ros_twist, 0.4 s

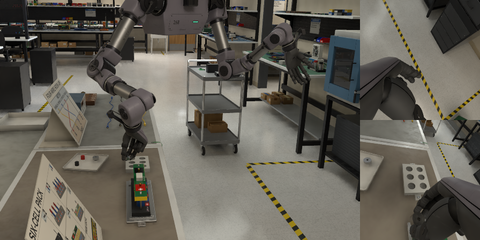R 251 -470 117, -13 -29 -95, -36 90 -23, 19, tips 15 29 124, 22 64 125, 5 63 124, -12 42 56, -28 40 51. L 526 349 388, 81 -4 -58, 45 -61 66, 96, tips 15 12 123, 26 -105 124, 5 -106 125, -16 -106 122, -40 -102 103. Base. Camera 1371 -1272 672, -69 67 -29, 69 72 2

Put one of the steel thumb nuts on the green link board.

right_twist: {linear: {x: 0.095, y: 0.044, z: 0.014}, angular: {x: 0.68, y: -0.17, z: 0.83}}
right_gripper: {position: 0.005}
right_thumb: {thumb_x: 0.000, thumb_y: 0.000, thumb_z: 0.000}
right_index: {index_x: 0.000, index_y: 0.000, index_z: 0.000}
right_middle: {middle_x: 0.000, middle_y: 0.000, middle_z: 0.000}
right_ring: {ring_x: 0.000, ring_y: 0.000, ring_z: 0.000}
right_little: {little_x: 0.000, little_y: 0.000, little_z: 0.000}
left_twist: {linear: {x: 0.000, y: 0.000, z: 0.000}, angular: {x: 0.00, y: 0.00, z: 0.00}}
left_gripper: {position: 0.096}
left_thumb: {thumb_x: 0.000, thumb_y: 0.000, thumb_z: 0.000}
left_index: {index_x: 0.000, index_y: 0.000, index_z: 0.000}
left_middle: {middle_x: 0.000, middle_y: 0.000, middle_z: 0.000}
left_ring: {ring_x: 0.000, ring_y: 0.000, ring_z: 0.000}
left_little: {little_x: 0.000, little_y: 0.000, little_z: 0.000}
cmd_vel: {linear: {x: 0.000, y: 0.000}, angular: {z: 0.000}}
